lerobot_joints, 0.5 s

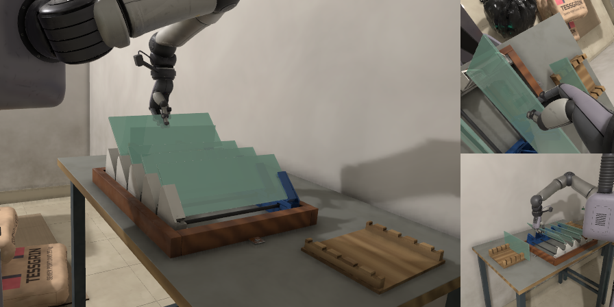R joints 118 31 58 112 -73 -72 0, 390 -78 957, -22 -64 -73, 25 69 -68, 0, tips 13 33 103, 20 44 105, 5 44 105, -9 36 47. Torso joints 783. Base. Camera -372 -753 1113, 83 51 -22, 54 -84 7
{"j1.pos": 118.1, "j2.pos": 31.2, "j3.pos": 57.8, "j4.pos": 112.2, "j5.pos": -73.3, "j6.pos": -72.4, "j7.pos": 0.2, "grip.pos": 0, "thumb_x.pos": 13.2, "thumb_y.pos": 33.4, "thumb_z.pos": 102.8, "index_x.pos": 19.9, "index_y.pos": 44.1, "index_z.pos": 105.0, "middle_x.pos": 5.0, "middle_y.pos": 43.8, "middle_z.pos": 104.7, "ring_x.pos": -8.6, "ring_y.pos": 36.0, "ring_z.pos": 47.1, "t1.pos": 782.8, "forward.pos": 0.0, "left.pos": 0.0, "turn_left.pos": 0.0}

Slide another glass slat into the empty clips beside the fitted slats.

{"j1.pos": 117.7, "j2.pos": 32.2, "j3.pos": 56.7, "j4.pos": 112.9, "j5.pos": -73.4, "j6.pos": -71.9, "j7.pos": 0.6, "grip.pos": 0, "thumb_x.pos": 19.6, "thumb_y.pos": 74.3, "thumb_z.pos": 69.9, "index_x.pos": 13.0, "index_y.pos": 18.4, "index_z.pos": 88.4, "middle_x.pos": 3.0, "middle_y.pos": 20.5, "middle_z.pos": 87.1, "ring_x.pos": -8.6, "ring_y.pos": 36.0, "ring_z.pos": 47.0, "t1.pos": 782.9, "forward.pos": 0.1, "left.pos": 0.1, "turn_left.pos": 0.0}
